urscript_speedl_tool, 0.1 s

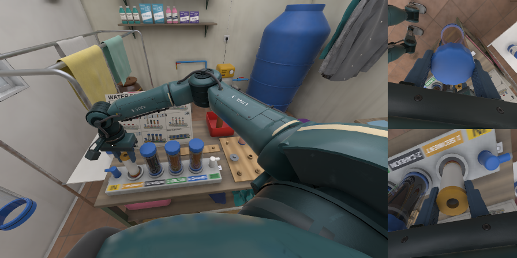R -259 423 296, 0 100 -1, -100 0 1, 37. L -390 187 88, 0 100 0, -61 0 79, 57. Base. Head -35 42. Camera 565, 0 67 74, 100 0 0

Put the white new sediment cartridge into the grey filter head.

speedl(in_tool([0.000, 0.000, 0.007, 0.00, 0.00, 0.00]), a=5) # right
rq_move(255) # right
speedl(in_tool([0.000, 0.000, 0.000, 0.00, 0.00, 0.00]), a=5) # left
rq_move(145) # left
set_base([0.000, 0.000, 0.00])
set_head([0.00, 0.00])
